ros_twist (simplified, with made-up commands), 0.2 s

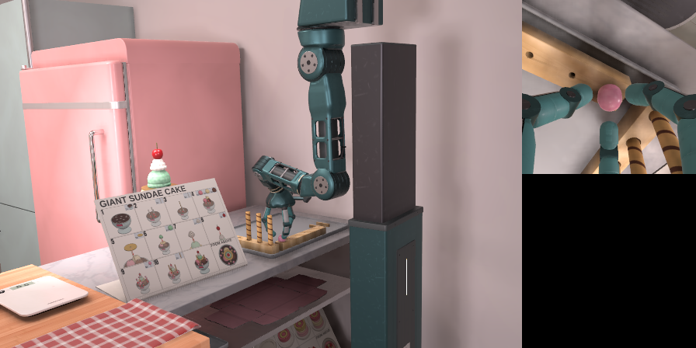R 313 -95 64, 0 0 -100, 8 100 0, 36, tips 0 -26 152, 22 13 153, -23 14 152. Base. Camera -756 1314 563, 62 -76 -16, -78 -63 -4

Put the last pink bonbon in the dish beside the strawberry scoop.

twist: {linear: {x: 0.003, y: 0.001, z: -0.048}, angular: {x: 0.05, y: 0.01, z: 0.04}}
gripper: {position: 0.027}
thumb: {thumb_x: 0.000, thumb_y: 0.022, thumb_z: 0.000}
index: {index_x: -0.020, index_y: -0.011, index_z: 0.000}
middle: {middle_x: 0.015, middle_y: -0.008, middle_z: 0.000}
cmd_vel: {linear: {x: 0.000, y: 0.000}, angular: {z: 0.00}}
